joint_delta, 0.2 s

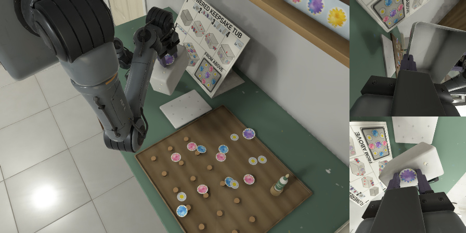R joints 0 6 -36 118 17 -99 108, 396 -45 231, 25 14 -96, -97 -3 -25, 47. L joints 14 22 -54 57 -23 50 81, 417 10 97, 34 -94 5, -28 -5 96, 2. Torso joints 606. Base. Camera -89 -654 923, 38 45 -81, 76 -66 -1

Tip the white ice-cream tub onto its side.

R500500500500500500500515 L500500500500500501500499 B500500500
